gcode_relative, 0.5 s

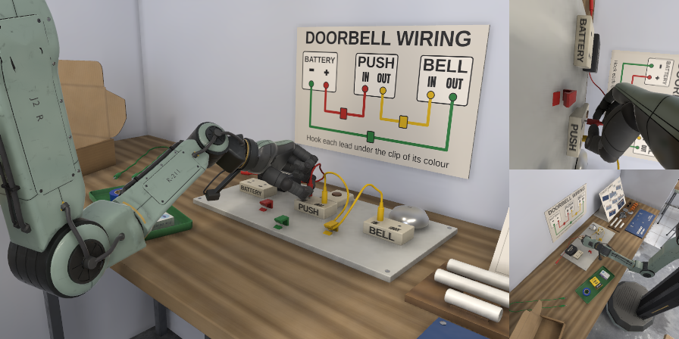R 655 -22 57, 43 -73 -52, 89 42 15, 1, tips 22 42 129, 24 72 131, 8 52 89, -13 48 80. Camera -110 -547 377, 71 65 -29, 67 -74 0

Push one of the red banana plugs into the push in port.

G91 G1 X0.0 Y0.1 Z0.0 A0.0 B0.0 C0.0 S0.0
M100 (thumb) 0.9 8.4 -4.4
M100 (index) 1.5 -7.6 -3.7
M100 (middle) 0.0 0.0 -1.6
M100 (ring) 0.0 0.5 -1.6
